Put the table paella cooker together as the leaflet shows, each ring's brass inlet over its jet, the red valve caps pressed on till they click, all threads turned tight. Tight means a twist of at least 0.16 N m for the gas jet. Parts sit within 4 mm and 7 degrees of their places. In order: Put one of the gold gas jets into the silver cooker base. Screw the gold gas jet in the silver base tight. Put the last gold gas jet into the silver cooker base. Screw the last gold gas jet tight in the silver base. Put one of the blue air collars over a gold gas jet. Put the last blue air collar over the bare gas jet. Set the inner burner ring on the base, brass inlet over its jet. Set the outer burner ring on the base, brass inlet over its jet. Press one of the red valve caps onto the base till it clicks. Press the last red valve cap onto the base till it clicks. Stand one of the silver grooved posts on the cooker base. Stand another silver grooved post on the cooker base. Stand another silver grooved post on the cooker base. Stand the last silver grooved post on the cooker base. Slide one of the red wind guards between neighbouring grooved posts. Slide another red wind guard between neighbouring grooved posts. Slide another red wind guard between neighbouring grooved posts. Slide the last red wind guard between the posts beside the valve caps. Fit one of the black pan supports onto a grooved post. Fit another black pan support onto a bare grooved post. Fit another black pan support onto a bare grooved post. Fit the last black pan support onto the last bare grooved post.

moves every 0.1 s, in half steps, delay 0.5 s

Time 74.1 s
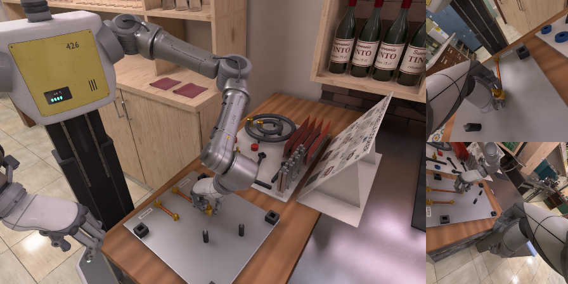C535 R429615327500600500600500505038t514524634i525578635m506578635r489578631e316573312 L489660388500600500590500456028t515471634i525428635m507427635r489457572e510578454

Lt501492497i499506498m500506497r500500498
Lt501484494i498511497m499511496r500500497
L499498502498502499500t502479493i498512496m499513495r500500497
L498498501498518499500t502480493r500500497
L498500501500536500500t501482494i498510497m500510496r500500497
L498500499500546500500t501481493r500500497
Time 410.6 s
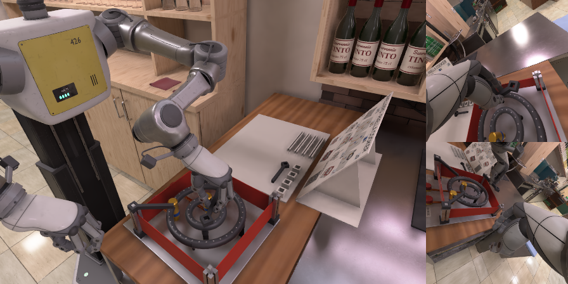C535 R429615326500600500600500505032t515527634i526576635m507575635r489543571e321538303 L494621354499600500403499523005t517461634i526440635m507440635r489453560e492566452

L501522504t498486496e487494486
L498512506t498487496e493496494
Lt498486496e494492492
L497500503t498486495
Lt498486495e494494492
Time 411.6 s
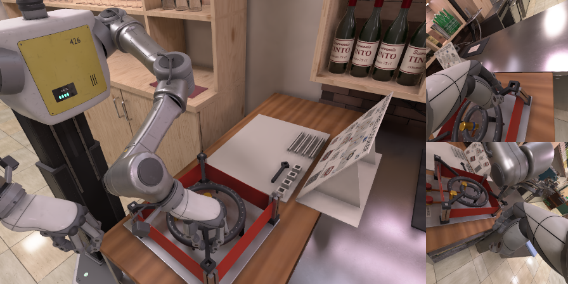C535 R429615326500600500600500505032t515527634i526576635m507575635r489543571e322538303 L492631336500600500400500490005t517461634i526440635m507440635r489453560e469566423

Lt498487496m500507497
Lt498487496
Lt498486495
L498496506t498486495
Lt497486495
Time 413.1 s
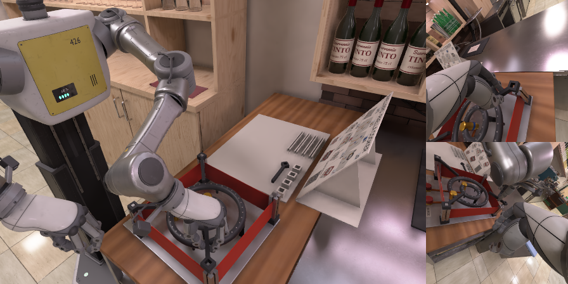C535 R429615327500600500600500505032t515527634i526576635m507575635r489543571e322538303 L492631337500600500401500490006t517462634i526440635m508440635r489453560e470565424

L499496504t497487495
L499498504t497487495
L501500504t497487496
L499504504t497487496
L499506504t497487496
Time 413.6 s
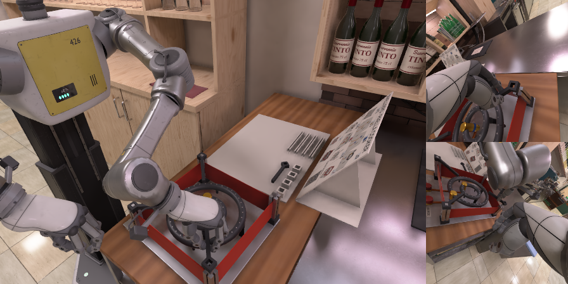C535 R429615327500600500600500505032t515527634i526576635m507575635r489543571e322538303 L492631337506600502401506489005t517461634i526440635m508440635r489453560e468562422

L498506506t497486495m499506496
L498504506t497486495
L499504504t497486496
L499502504t497487496m499507497
Lt497487496
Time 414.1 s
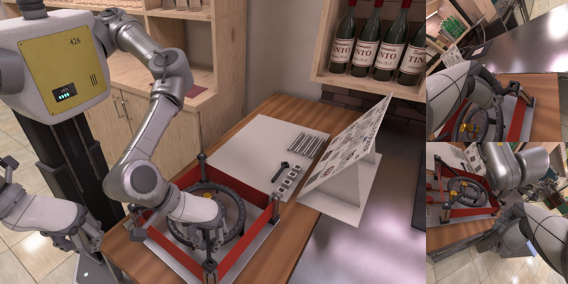C535 R429615327500600500600500505032t515527634i526576635m507575635r489543571e322538303 L492632337507600502401507489006t517462634i526440635m508440635r489453560e468563422

Lt497487495
Lt497486496
L499498504t497486496
L499500504497500503500t497487496
L498504506494500507500t497486495
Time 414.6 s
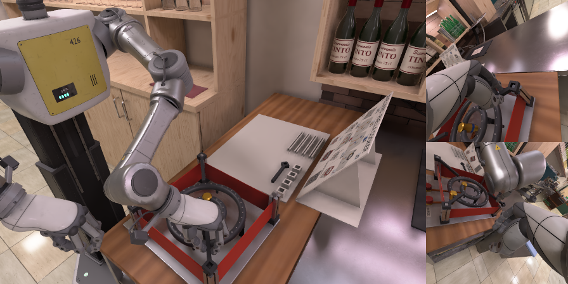C535 R429615327500600500600500505032t515527634i526576635m507575635r489543571e322538303 L492634337507600502401507489006t517462634i526440635m507440635r489453560e467564422

L498506506495500505500t497486495
L499506504t497486495
L497506503496500499500t497487495
L498504506494500500500t497487495
L498502506492500500500t497487495
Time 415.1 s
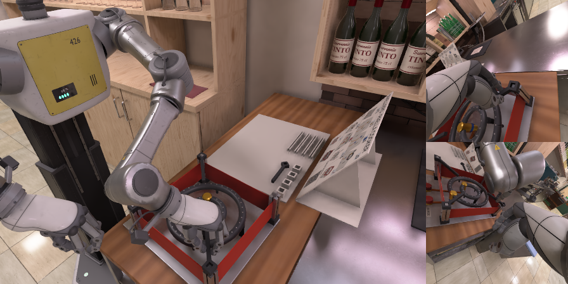C535 R429615326500600500600500505032t515527634i526576635m507575635r489543571e322538303 L492634337506600501401506489006t517462634i526440635m507440635r489453560e468564422

L500500506492500500500t497486496
L498500506492500500500t496486496
Lt496486496
L497498503498500499500t496486495
Lt496486495
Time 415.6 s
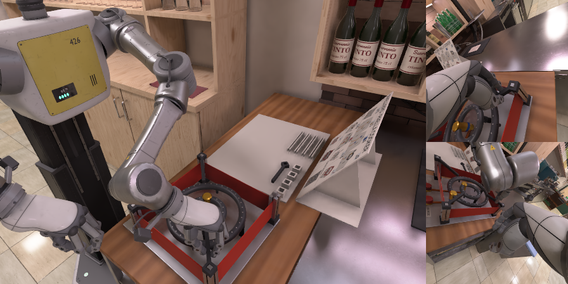C535 R429615326500600500600500505032t515527634i526576635m507575635r489543571e322538303 L492637337504600496401504489006t517462634i526440635m507440635r489453560e470566424

Lt496486495
Lt496487495
Lt497490496i499505498m500505497
Lt499496499i500502499m500502499
L499498504t500500501i500499500m500499500
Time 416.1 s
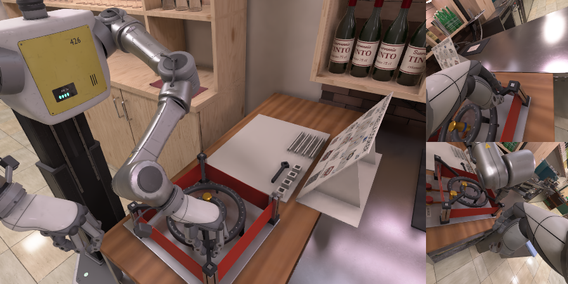C535 R429615327500600500600500505032t515527634i526576635m507575635r489543571e322538303 L492637337505600492401504489005t517462634i526440635m507440635r489453560e472566426

Lt500501500
Li500499500m500499500
Lt500501499i500499500m500499500
Lt500502500i500497500m500497500
Lt499506500i500492500m500492500r500501503
Lt499505500r500503506
Lt500502500r500503507
L499494504r500502507
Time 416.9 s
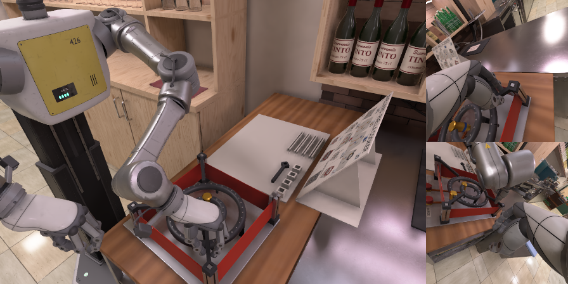C535 R429615327500600500600500505032t515527634i526576635m507575635r489543571e322538303 L492637337505600492401504489009t516464634i526439635m507438635r489453560e472566426

L499476504
L504458509r500500503e511472505
L519456537500506500500e541466530
L539468567502514501500e567472563
L556488595501518502500e583482594
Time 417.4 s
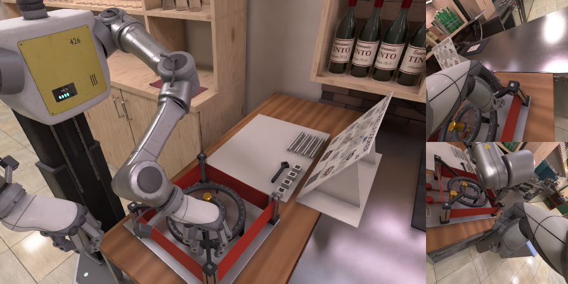C535 R429615327500600500600500505032t515527634i526576635m507575635r489543571e322538303 L492637337505600492401504489022t515469634i526431635m507431635r489456567e472566426

L565502608503522503500e581488608
L569512615503522503500e574488613
L567512615503524503500
L567512615503524503500
L567514615504524501500e543494618
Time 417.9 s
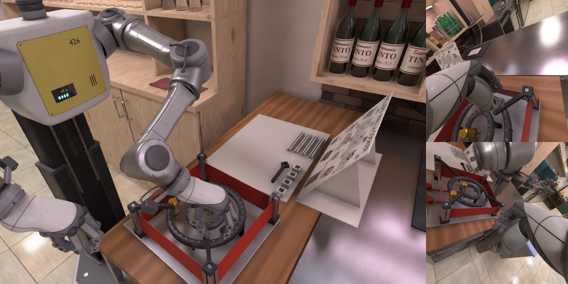C535 R429615326501600500600499505032t515527634i526576635m507575635r489543571e322538303 L497629345505600492400505495022t516468634i526430635m507430635r489457571e480560433

L567518615504522501500e534488616
L568520613504522501500e525490617
L566526612503522503500e517496615
L566528610503522503500e509498607
L565536608502522501500e502502602
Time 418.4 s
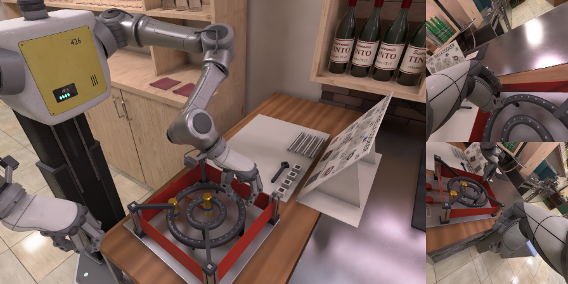C535 R429615327501600500600499505032t515527634i526576635m507575635r489543571e321538303 L514632374502600494401503515022t516468634i526430635m507430635r489457571e499557463

L566538606502522501500e497502591
L563548607502522501500e492510585
L562544605502520501500e491510574
L557548599502518501500e488514565
L552542588502518501500e491514547
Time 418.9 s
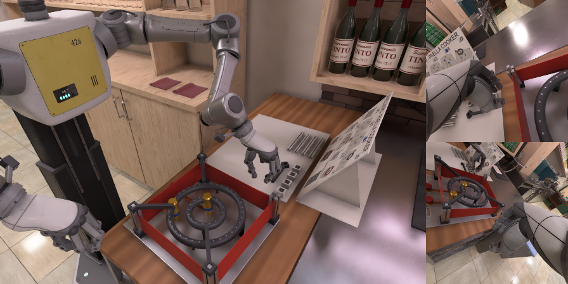C535 R429615327500600500600500505032t515527634i526576635m507575635r489543571e321538303 L531639402500600497406501535022t516468634i526430635m507430635r489457571e505555493

L540532570501514498500e493510531
L527530551501510498500
L515518529
L508516517500502500500
L501510504
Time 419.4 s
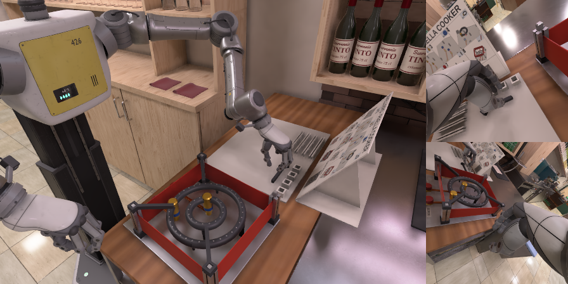C535 R429615327500600500600500505032t515527634i526576635m507575635r489543571e321538303 L547650427499600499414500551022t516468634i526430635m507430635r489457571e503557515

hold
L498502501
hold
hold
hold
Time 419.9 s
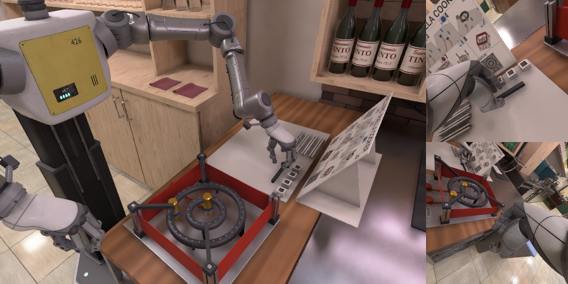C535 R429615327500600500600500505032t515527634i526576635m507575635r489543571e321538303 L553657437500600500418500557022t516468634i526430635m507430635r489457571e501559521

hold
hold
L499498498
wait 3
L501516498500502500500
L505530497
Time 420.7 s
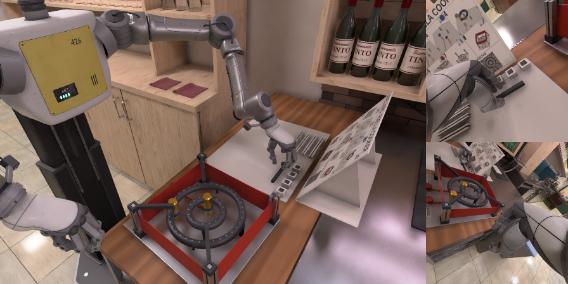C535 R429615327500600500600500505032t515527634i526576635m507575635r489543571e321538303 L553658437500600500418500557022t516468634i526430635m507430635r489457571e501560521

L502532499
L502522501
L497516503
L497518503
Lm500498501
Lm500497502
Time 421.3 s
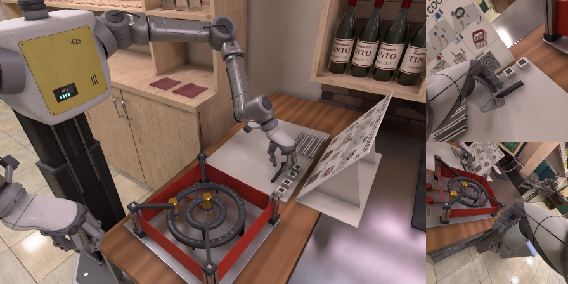C535 R429615327500600500600500505032t515527634i526576635m507575635r489543571e321538303 L553661436500600500418500558022t516468634i526430635m507430635r489457571e501562519

hold
Lm500495503
Lt500499500i499501500m500497502
Lt501496500i499505500m500502501
hold
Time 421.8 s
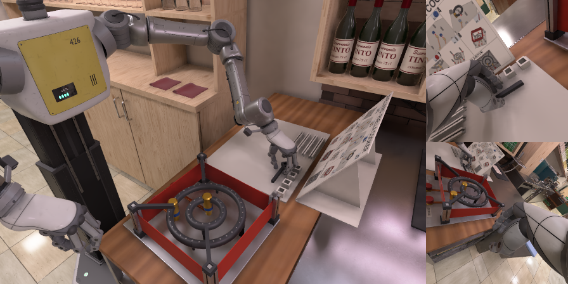C535 R428615327501600500600499505032t515527634i526576635m507575635r489543571e322538303 L554662435502600499418502558020t516468634i526430635m507433634r489457571e501565518

Lt501496500i500505500m500503501
Lt501497500i500505500m500503501
Lt500497500i500505500m500503501
Lt500501500i500505500m500503501
Lm500497501
Lt501494498i500502499m500499500
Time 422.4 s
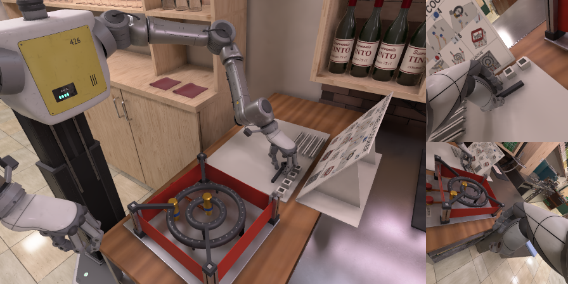C535 R429615327501600500600499505032t515527634i526576635m507575635r489543571e322538303 L554662435502600499418502558015t516465634i525434635m507435634r489457571e501565519

L497502503t501486496i499504498m500502499r500500497
Lt502482495i499506497m500504498
Lt501484495r500500497
Lt501485495i498507497m500506497r500500497
Lt501486495r500500497
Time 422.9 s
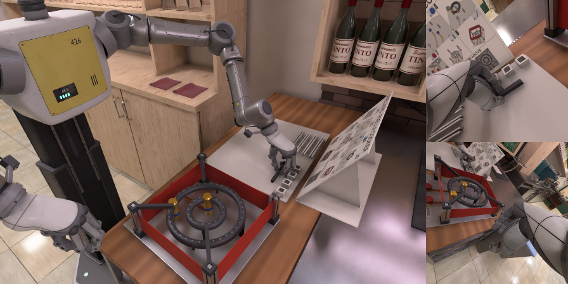C535 R429615327500600500600500505032t515527634i526576635m507575635r489543571e321538303 L554664435501600500418501558008t516465634i526440636m506441635r489457571e501566518

Lt501486495r500500497
L498496501t501486496r500499497
L498478501t501486496r500499497
L495456496500504500500t501486496r500499497
L485432473500514500500t501486495r500499498
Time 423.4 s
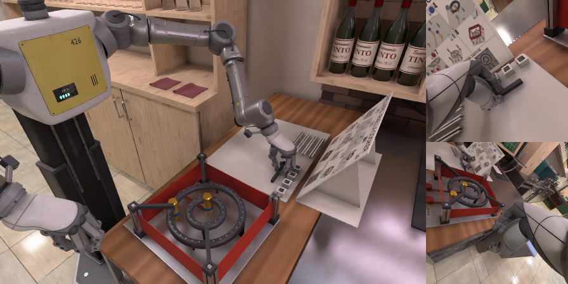C535 R429615327500600500600500505032t515527634i526576635m507575635r489543571e321538303 L554664435500600500418500558005t517461634i525440635m507440634r489457566e501566518

L472422446500524500500t501486495e512436472
L460418420498534499500t501486495r500498499e516428451
L453420408500540500500t501486495
L451424401500544500500t501486495
L449422396500546500500t501486495
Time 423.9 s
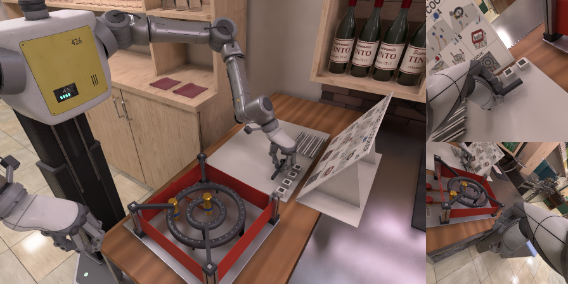C535 R429615327500600500600500505032t515527634i526576635m507575635r489543571e321538303 L553659435500600500420500559005t517461634i525440635m507440634r489455562e501562519

L447430395498546499500t501486495
L445436393498546499500t501486495
L447450395500546500500t501486495
L449460400500544500500t501486495
L459474418499536498500t501486495e456428354
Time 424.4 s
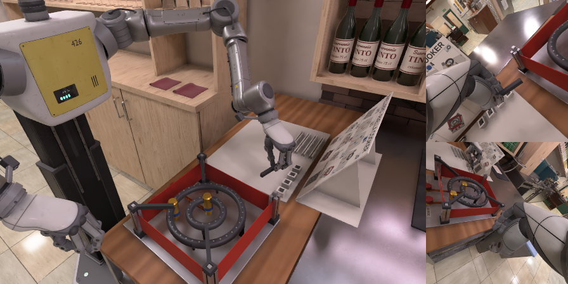C535 R429615327500600500600500505032t515527634i526576635m507575635r489543571e321538303 L543640413500600499443501582005t517461634i525440635m507440634r489453560e504545508

L469486439499528498500t501486495e461462387
L480502469500516500500t501486495e478494431
L488514490500508500500t501486495e490510464
L495512503t501486495e498512485
L499506504t501486495i499507498e501512490
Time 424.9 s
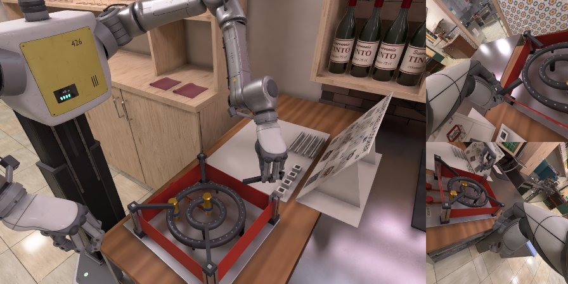C535 R429615327500600500600500505032t515527634i526576635m507575635r489543571e321538303 L530627386500600498480502598005t517461634i525440635m507440634r489453560e500524479

L497502503t501486495
Lt501486495
Lt501486495
L499498504t501486495
Lt501486495
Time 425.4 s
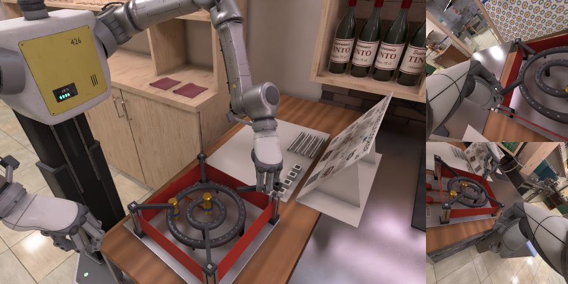C535 R429615327500600500600500505032t515527634i526576635m507575635r489543571e321538303 L527628379501600498490502600005t517461634i525440635m507440634r489453560e496520464

Lt501486495
Lt501486495
Lt501486495
Lt501486495
Lt501486495
L496498505t501486495
L496498507t501486495
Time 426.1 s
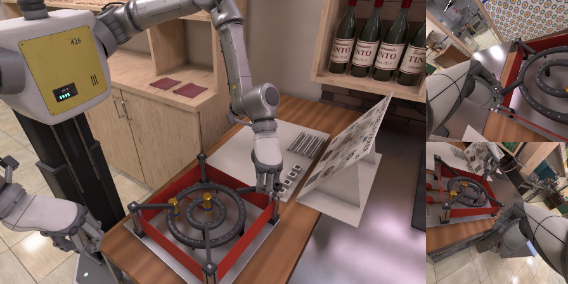C535 R429615327500600500600500505032t515527634i526576635m507575635r489543571e321538303 L527629379501600498490502599005t517461634i525439636m507440634r489453560e496521465

Lt501486496
Lt501486496m499507497
Lt501486495
Lt501486495
L499500504499502502500t501486495
L498504506t501486495
L498508506499504504500t501486495
L498510506499506504500t501486495
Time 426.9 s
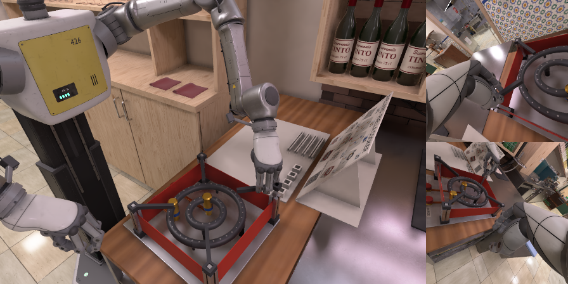C535 R429615327500600500600500505032t515527634i526576635m507575635r489543571e321538303 L527629379501600498490502599005t517461634i525439636m507440635r489453560e497521466

L499508504t501486495
Lt501487495
Lt501487495
L496502505t501486495
L496504505t501486496
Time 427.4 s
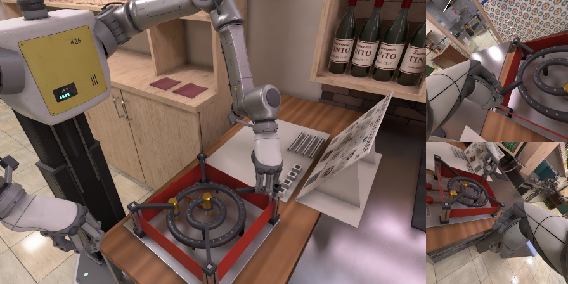C535 R429615327500600500600500505032t515527634i526576635m507575635r489543571e321538303 L527630379499600498492502600005t517461634i525439636m507440635r489453560e496522464

L499506504t501486496
L499506504t501486496
L497508503t501486495
L497506503t501486495
Lt501486495
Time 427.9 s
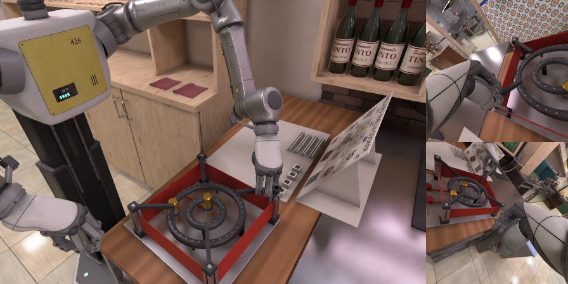C535 R429615327500600500600500505032t515527634i526576635m507575635r489543571e321538303 L527632379498600498494502600005t517461634i525440636m507440635r489453560e496522462

Lt501487495
Lt500487495
Lt500487495
Lt500486496
L499502502502500499500t500486496
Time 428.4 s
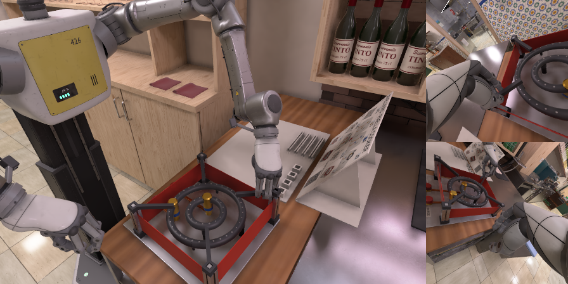C535 R429615327500600500600500505032t515527634i526576635m507575635r489543571e321538303 L527634379498600498494502600005t517461634i525439636m507440635r489453560e496525462

L498506501t500486496
L498506501t500486495
L497506503501502498500t500486495
L497506503501502496500t500486495
L497506503500500494500t500487495
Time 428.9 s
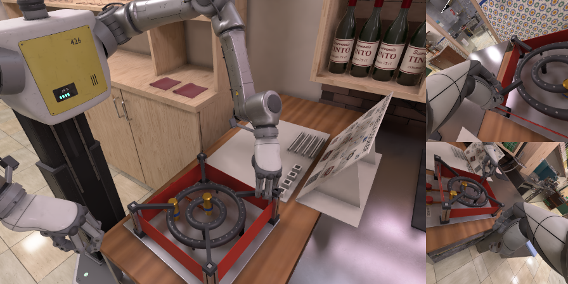C535 R429615327500600500600500505032t515527634i526576635m507575635r489543571e321538303 L527634379498600498494502600005t517461634i525440636m507440635r489453560e496525462

L497504503500498492500t500487495
L496502505500500492500t500486495
L496500505500500494500t500486496
L497500503499500496500t500486496
L497498503t500486496
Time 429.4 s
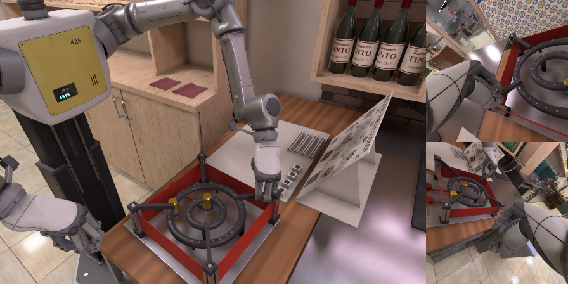C535 R429615327500600500600500505032t515527634i526576635m507575635r489543571e321538303 L527636379500600500494500600005t517461634i525439636m507440635r489453560e496526461

Lt500486495
Lt500486495
Lt500486495
R500494506500498500500t500497500i500502500m500503500 Lt500491497i499505498m500504498
R506486514500490500500t499494500i500505500m500506500 L497500503t500498500i500501500m500501500
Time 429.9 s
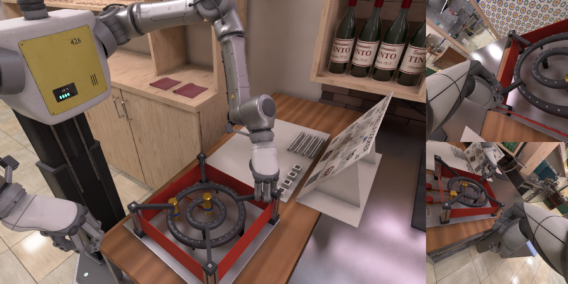C535 R429615327500600500600500505032t515527634i526576635m507575635r489543571e321538303 L527637379506600500494501600005t517461634i525440636m507440634r489453560e499530467

R514482525500478500500t499491500i500508500m500509500 Lt500501500i500499500m500499500
R524496540500460500500t498490500i500510500m500510500
R535512554500448500500t498489500i500511500m500511500 Li500499500m500499500
R543520562500438500500t498489500i500511500m500511500 Lt500501500i500499500m500499500
R544522565500434500500t498489500i500511500m500511500 Lt499503500i500496500m500496500
R543522566500432500500t498489500i500511500m500511500 L499498504t499508500i500492500m500492500r500502504
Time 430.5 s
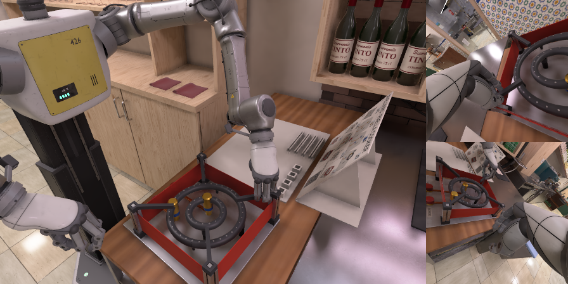C535 R429614327500600500600500508038t514524634i526578635m507578636r489543571e322537303 L527637379506600500494501600006t516462634i525439636m507440635r489453560e499530468

R543524568500432500500t498489499i500511500m500511500 Lt498510500i500489500m500489501r500501506
R543524568500432500500t498490499i500510500m500510500 Lt498511500i500488500m500488501r500501506
R543522566500432500500t499491500i500508500m500509500 Lt498510500i500489500m500488500r500501506
R545522567500432500500 Lt498510500i500489500m500489500
R543522566498434499500 Lt498511500i500489500m500489500r500501503
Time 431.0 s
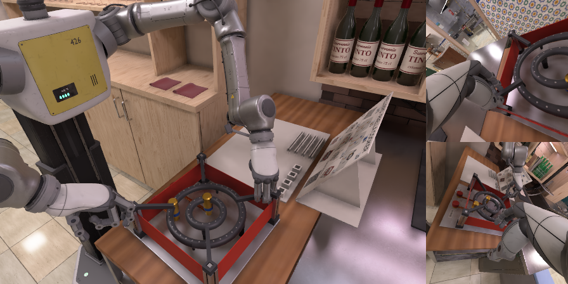C535 R438617340500600500586500551071t511507634i526595635m507595636r489543571e336544299 L527637379506600500494501600011t516465634i526437636m507438635r489453560e499530468

R542522564498436499500 Lt498511500i500489500m500489500r500501502
R539520559500440500500 L495492505t498511500i500489500m500489500
R531518551500450500500 L493474504t498511500i500490500m500489500
R523516538500464500500 L482462503499498502500t498511500i500490500m500489500
R512514522498478499500 L458472503500496506500t498511499i500490500m500489500
